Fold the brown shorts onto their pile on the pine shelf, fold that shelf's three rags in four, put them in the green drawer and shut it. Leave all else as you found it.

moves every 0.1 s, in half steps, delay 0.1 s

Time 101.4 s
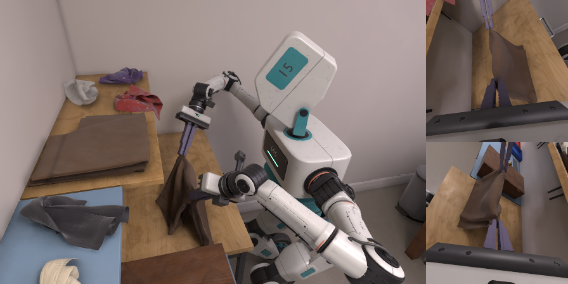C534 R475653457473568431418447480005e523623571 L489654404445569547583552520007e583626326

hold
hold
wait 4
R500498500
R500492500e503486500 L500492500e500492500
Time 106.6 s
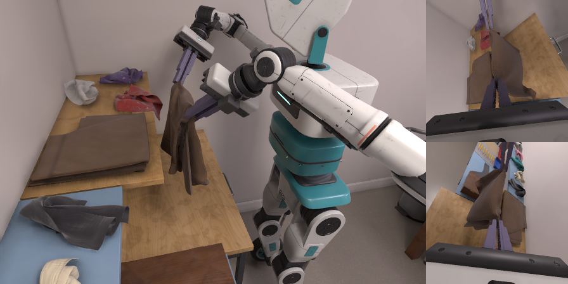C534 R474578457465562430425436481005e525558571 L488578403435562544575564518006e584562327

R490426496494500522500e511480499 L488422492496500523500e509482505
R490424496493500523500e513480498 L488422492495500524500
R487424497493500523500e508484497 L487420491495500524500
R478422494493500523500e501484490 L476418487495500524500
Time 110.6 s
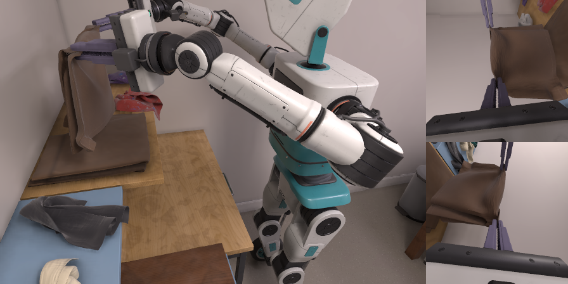C534 R424538442434511426486401498004e511554550 L435538386410511542514599503006e561562336

hold
hold
hold
hold
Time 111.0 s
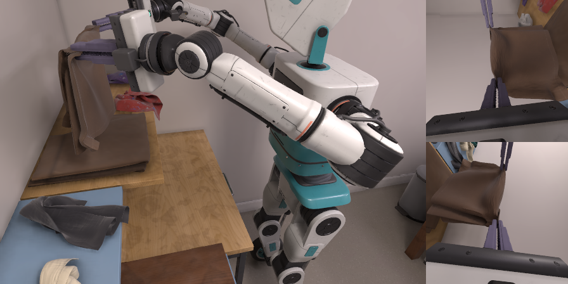C534 R424538442434511426486401498004e511554550 L435538386410511542514599503006e561562336

hold
hold
hold
hold
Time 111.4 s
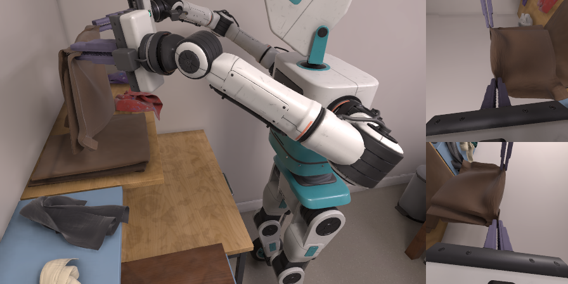C534 R424538442434511426486401498004e511554550 L435538386410511542514599503006e561562336

hold
hold
hold
hold
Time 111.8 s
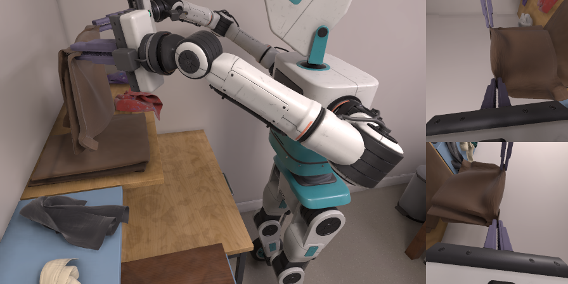C534 R424538442434511426486401498004e511554550 L435538386410511542514599503006e561562336

hold
hold
hold
hold
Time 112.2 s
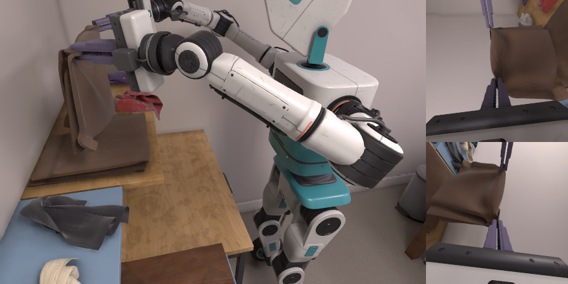C534 R424538442434511426486401498004e511554550 L435538386410511542514599503006e561562336

hold
hold
hold
hold
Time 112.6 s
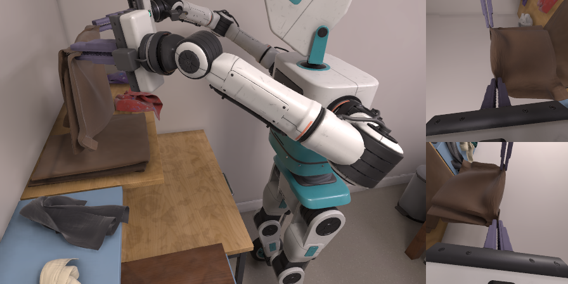C534 R424538442434511426486401498004e511554550 L435538386410511542514599503006e561562336

hold
hold
hold
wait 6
R501498498e513476498
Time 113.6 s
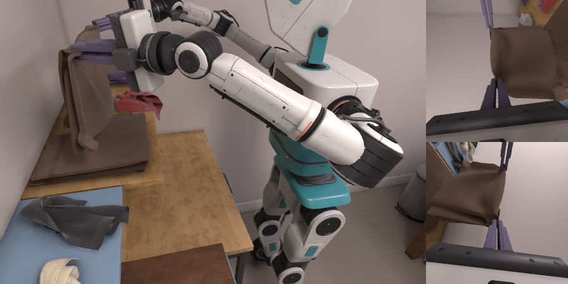C534 R424538442434511426486401498004e511554550 L435538386410511542514599503006e561562336

Re524456494
Re527456494
Re523460491
Re522462490
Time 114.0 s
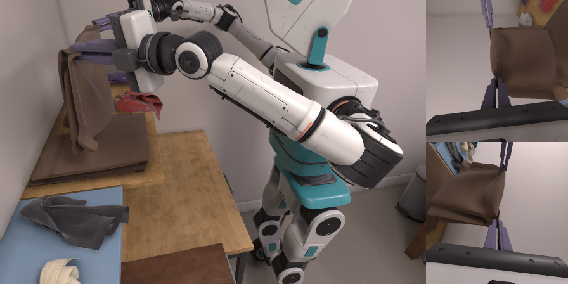C534 R424538442434511426486401498004e516545549 L435538386410511542514599503006e560562336

Re519468490
Re518472489
Re516476490
Re514480491
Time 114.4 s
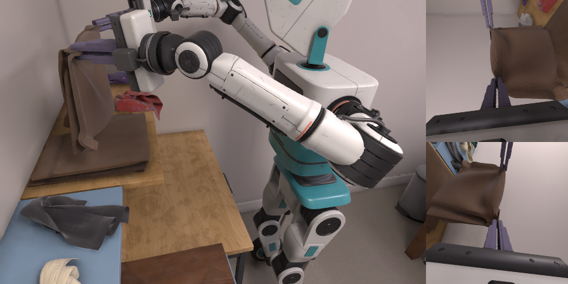C534 R424538442434511426486401498004e520539547 L435539386410511542514599503006e560562336

Re512482492
Re509484492
hold
Re508490494
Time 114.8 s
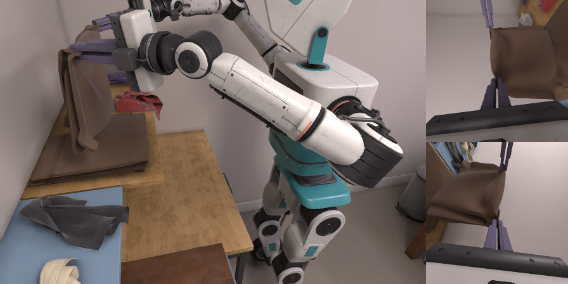C534 R424538442434511426486401498004e521536545 L435538386410511542514599503006e561562336

R499500502
R487498499500500503500e494502492 L489498498
R471502496 L473500498500498503500
R460504494499498502500 L463504497
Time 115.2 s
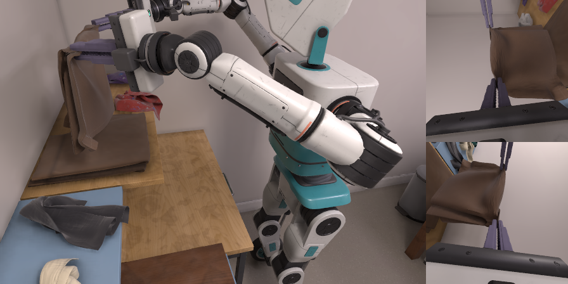C534 R422538442434511426487401497004e520536543 L433538385410511542513599503006e558562337

R459506496497498503500 L461506496499498504500
R460506497 L464504495
R463504497499500504500 L466504494500498503500
R464504495 L466506494500498503500
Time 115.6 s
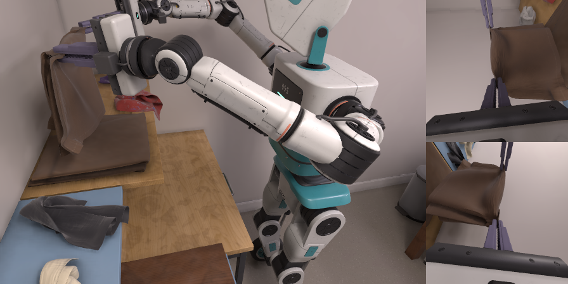C534 R413540441435509425488401498004e512544540 L425540385409510541512599503006e552563341

R463506494500498503500 L466508497499498504500
R463508494499498504500 L466508497
R463510497 L467506495500498503500
R464508495 L467510495
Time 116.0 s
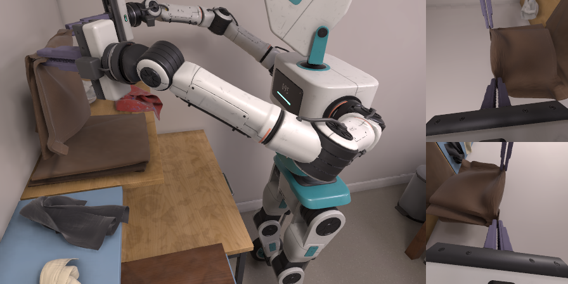C534 R404542440435508424490401498004e506552535 L417541384409508540510599502006e546566345

R464506495499498504500 L466508494499498504500
R463508494 L464510495
R459512496 L463510494500496503500
R457512494499500502500 L463512494
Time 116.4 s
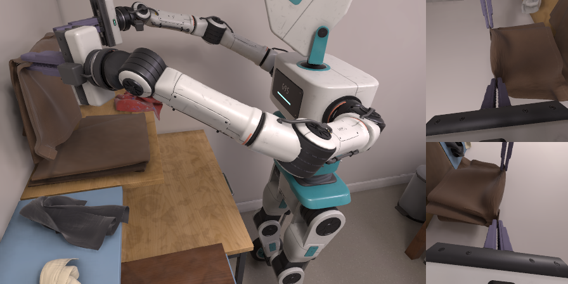C534 R396544439436507423492400498004e501559526 L409544383408507539509600502006e539568350

R458512493 L463510494500498503500
R467512495499500504500 L470514495499498502500
R474510499 L480514496499498502500
R483510501e508508406 L487510499
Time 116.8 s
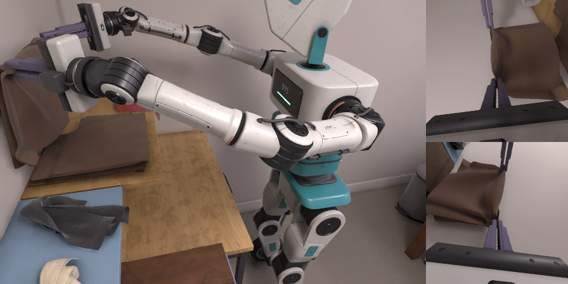C534 R388547437437506423493400498004e499565512 L402547382408506538508600502006e534570357

R492514501500500500500e505504443 L494514500
R500514500e490506533 L501518498
R503520508e485504575 L506518502
R512518510498500499500e491502574 L510520506500500497500
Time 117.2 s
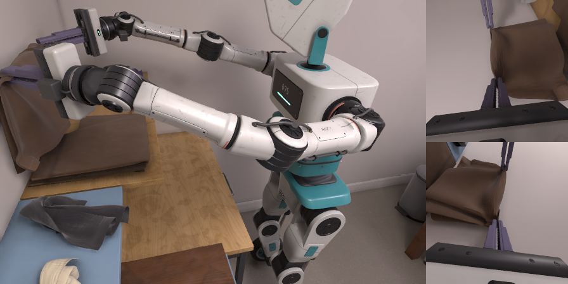C534 R387551437437506422493400498004e498566512 L401551381407506537507600502006e534573356

R520522507501500496500e496498571 L520522504501500496500
R530520505502502494500e502492571 L529520504502502494500
R536518507501502493500e509484566 L533518508501502493500
R539514510501500493500 L536516510501502493500
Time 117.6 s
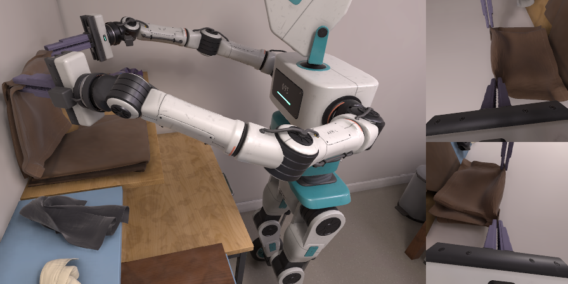C534 R391555438436509423490401497004e499564528 L405555383408509538511599503006e539572349

R539516510502500491500 L535516509502502491500
R537518509504502490500 L533518508504502490500
R535520509504502490500 L532522506502502489500
R532522509502500489500 L530522508501502490500e523486483
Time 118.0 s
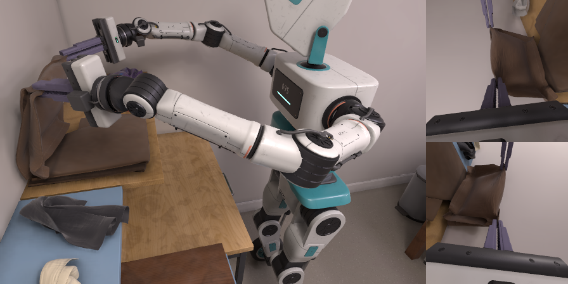C534 R400559441436514424483402496004e503558537 L413559385409515539518598505006e545570344

R532524509502500489500 L529524509502502491500e519488485
R532526509504500490500 L527524508504502490500e520492486
R530526508504502490500 L527526505502502489500
R523522504502502491500 L522520506502502491500
